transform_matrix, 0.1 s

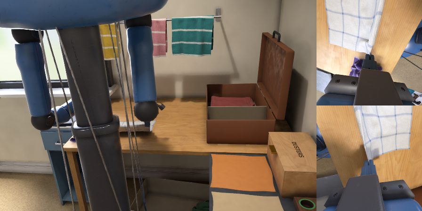R 279 -228 847, 23 1 -97, 94 -26 22, 2. L 343 5 847, 19 -12 -97, -94 26 -21, 2. Base. Camera -1080 -116 1516, 92 -12 -38, -16 -98 -8
right matrix: 0.253 0.940 0.230 0.279 0.965 -0.262 0.012 -0.228 0.071 0.219 -0.973 0.847; gripper: 0.002
left matrix: -0.279 -0.942 0.186 0.343 -0.958 0.259 -0.125 0.005 0.069 -0.213 -0.975 0.847; gripper: 0.002
base: 0.000 0.000 0.000

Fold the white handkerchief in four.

right matrix: 0.252 0.940 0.229 0.284 0.965 -0.261 0.011 -0.230 0.070 0.218 -0.973 0.851; gripper: 0.000
left matrix: -0.278 -0.943 0.186 0.349 -0.958 0.258 -0.123 0.003 0.068 -0.212 -0.975 0.851; gripper: 0.000
